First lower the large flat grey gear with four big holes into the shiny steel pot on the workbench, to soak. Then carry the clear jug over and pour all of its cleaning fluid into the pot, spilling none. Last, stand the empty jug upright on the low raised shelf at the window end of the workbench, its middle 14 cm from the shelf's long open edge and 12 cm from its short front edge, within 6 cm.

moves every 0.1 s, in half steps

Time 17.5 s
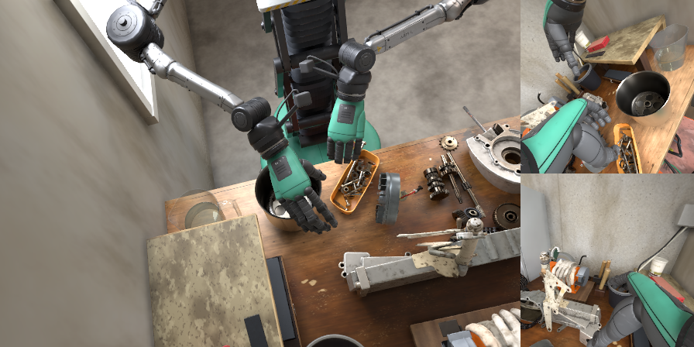C564 R502697327558579480506472404096t515488623i521606624m504606625r487607622l472604602e409661415 L517721370500600499525501597042t515482624i520425626m504424625r488424622l472422609e594672438

R477540486496514463500 L594456535503494501500
R477536490498516464500 L593452532503494501500
R476530494502518467500e497568536 L592448530501494502500
R474524500504520468500e504576542 L590444526501494502500
R473520502507522469500e510580546 L590444524501494502500
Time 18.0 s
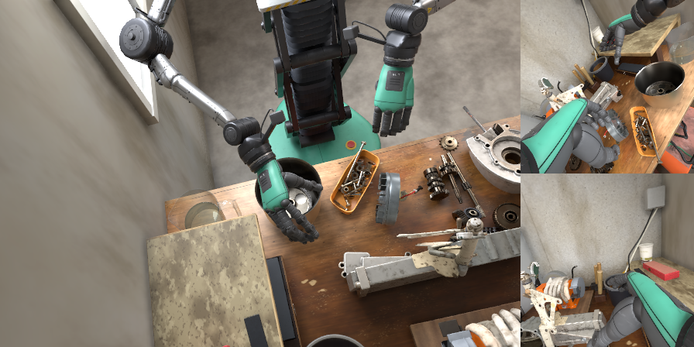C564 R496704325576558470482475405096t515488623i521606624m504606625r487607622l472604602e407678424 L541707378498600499520502598042t515482624i520425626m504424625r488424622l472422609e613664453

R472514505510522470500e513578549 L589442522
R473512509512524471500e520574550 L589442522501496502500
R472508511515524472500e527570552 L589446529502494499500
R470506512516524474500e543576558 L587452540502492499500
R465508516514526475500e563586570 L578468555502490499500
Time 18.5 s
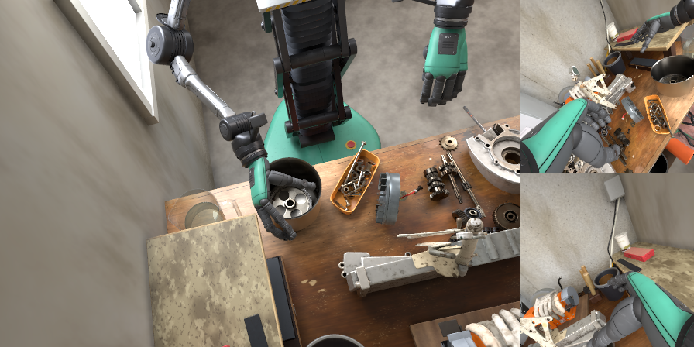C564 R489706327581543459457494410096t515488623i521606624m504606625r487607622l472604602e413698437 L564693387498600498514502599042t515482624i520425626m504424625r488424622l472422609e626654472

R459508521514526475500e587590582 L567480566503488497500
R445510531512526476500e604582592 L551492562504490494500
R431514538511528478500e609564594 L535496549502492495500
R420516543507526486500e570540584 L519500525
R417514544505520491500e519518570
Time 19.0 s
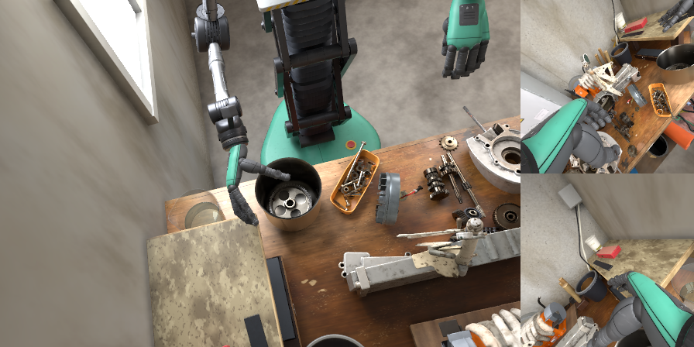C564 R471710336576533444437511423096t515488623i521606624m504606625r487607622l472604602e435716460 L574691399501600499507501600042t515482624i520425626m504424625r488424622l472422609e630649490

R418512544501514497500e484506562
R423508544499510503500e467498558 L497498499
R424508546498508505500e470496559
R424508546496506506500e474494558
R424510546496506506500
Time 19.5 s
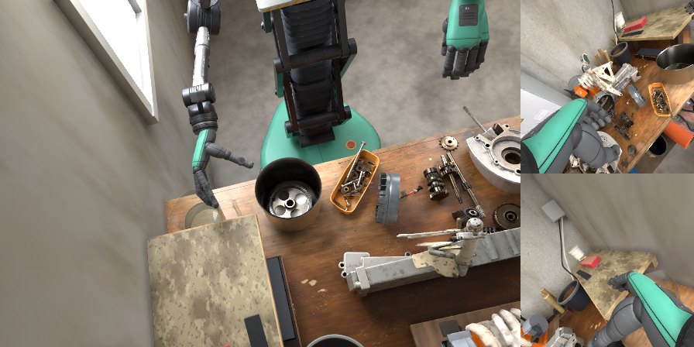C564 R449712348569535437431508428096t515488623i521606624m504606625r487607622l472604602e429716477 L574691399501600500507500600042t515482624i520425626m504424625r488424622l472422609e630649490

R422510547496508506500
R422510547498508505500
R422512547498508505500
R422512547498508505500
R424512546498508505500 L500500500
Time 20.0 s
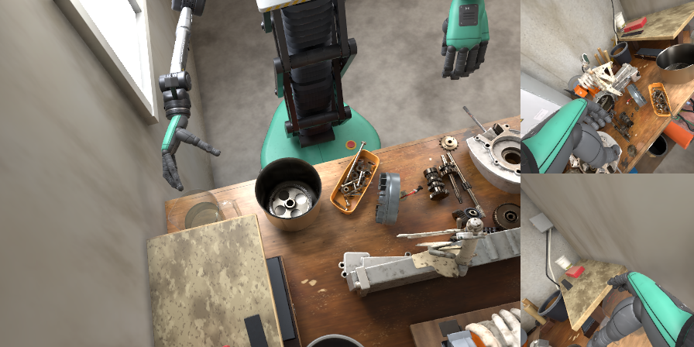C564 R428715360563537431425503434096t515488623i521606624m504606625r487607622l472604602e419710492 L574691399501600500507500600042t515482624i520425626m504424625r488424622l472422609e630649490

R436508539498506505500
R451506528498504505500
R472504516
hold
hold
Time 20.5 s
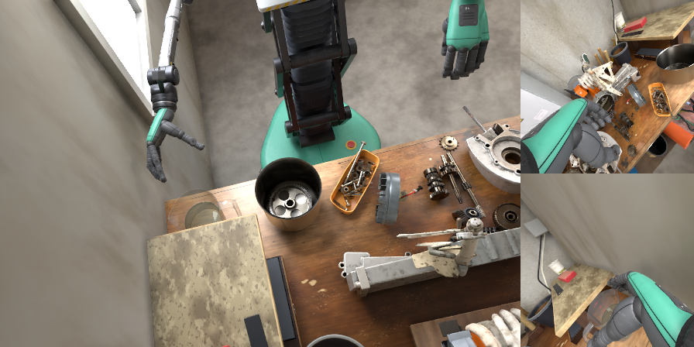C564 R419717365560538429424500435096t515488623i521606624m504606625r487607622l472604602e413704500 L574691399501600500507500600042t515482624i520425626m504424625r488424622l472422609e630649490

hold
hold
R500506500e504510500 L500506500e500510500
R500518500e504520500 L500518500e499526498
R500534500e502534499 L500532500e499544498
R500544500e500542500 L500544500e499552498
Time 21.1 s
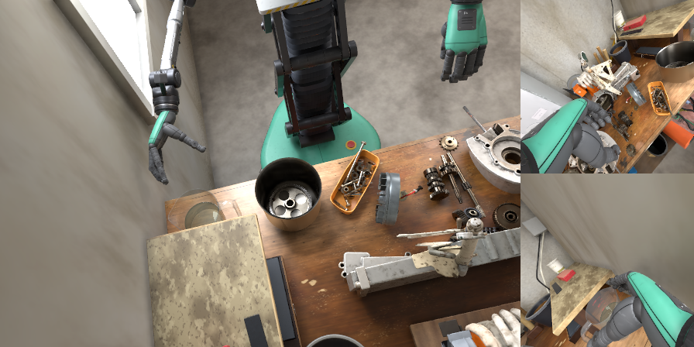C564 R419721365560538429424500435096t515488623i521606624m504606625r487607622l472604602e414708500 L574695399501600500507500600042t515482624i520425626m504424625r488424622l472422609e630653489

R500554500e498544501 L500554500e499558498
R500550500e498542501 L500550500e499554498
R500544500e500542500 L500544500501500502500e501550497
R500540500e500542500 L500540500e501548497
R500540500e500542500 L500540500e501548497
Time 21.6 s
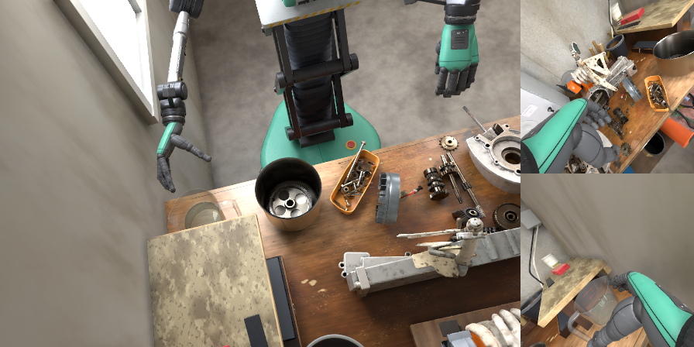C564 R419734365560538429424500435096t515488623i521606624m504606625r487607622l472604602e414720500 L574709399500600500507500600042t515482624i520425626m504424625r488424622l472422609e630668489

R499542498e500540500 L500542500e501548497
R499542498e500538500 L502542499e501546497
R500538500e500538500 L500538500e501542497
R498536501e500538500 L500536500e502542495
R498536501e500538500 L500538500e500544496
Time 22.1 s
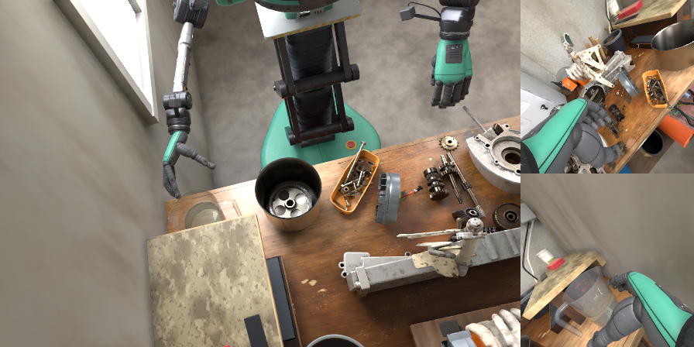C564 R419744365560538429424500435096t515488623i521606624m504606625r487607622l472604602e414730499 L574719399500600500507500600042t515482624i520425626m504424625r488424622l472422609e630680489

R500536500e500538500 L500538500e501544497
R502532499e500538500 L500532500e503544497
R500520500e500530500 L500518500e501536497
Re501514502 Le501518497
L501498502
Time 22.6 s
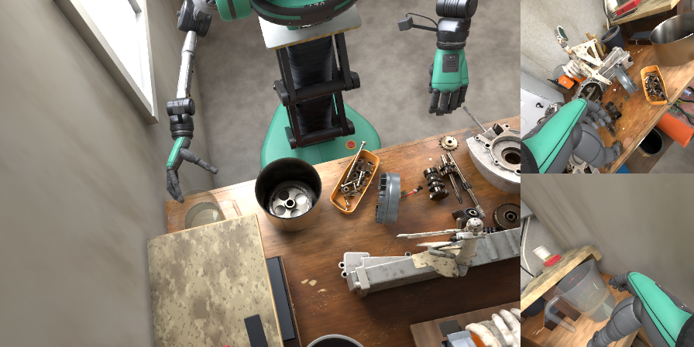C564 R419752365560538429424500435096t515488623i521606624m504606625r487607622l472604602e414738499 L574726399500600500507500600042t515482624i520425626m504424625r488424622l472422609e630689488

R501500502
hold
hold
Ri500501500
Rt500496498i500506497m500503498r500501500
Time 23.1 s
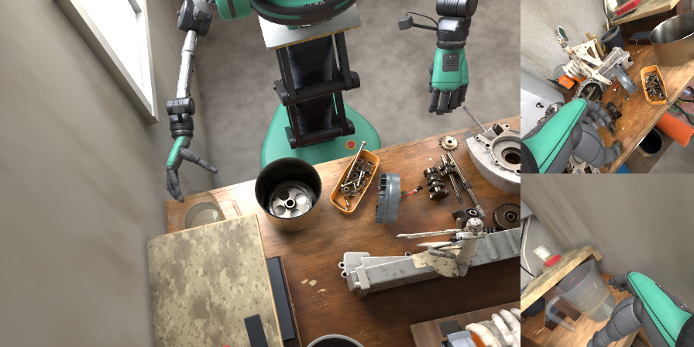C564 R419751365560538429424500435096t515488623i521606624m504606625r487607622l472604602e414738500 L574726399500600500507500600042t515482624i520425626m504424625r488424622l472422609e630689489

Rt497487494i500514492m500510494r500506497l500503498
Rt500481488i500521486m500516490r500511494l500507495
Rt501481486i500520484m500516488r500519487l498515488
Rt501488489r500514489l498516486
Ri500506494m500509493
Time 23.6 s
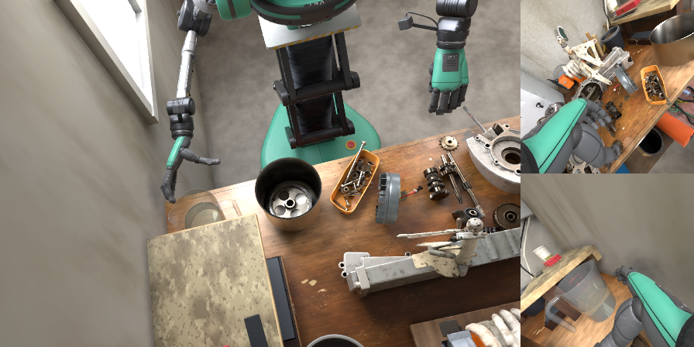C564 R419751365560538429424500435096t515465608i521628608m504626612r487626609l470620589e414738500 L574726399500600500507500600042t515482624i520425626m504424625r488424622l472422609e630689489

Rr500506494
Rt500499499l499504495
R500502496t500504504i500496504m500496504r500498502l501499501
R504504479497500497500t500504503i500497502m500498501l501498502
R507508463494500496500t501500500i500498501m500499501r500499501l501499502
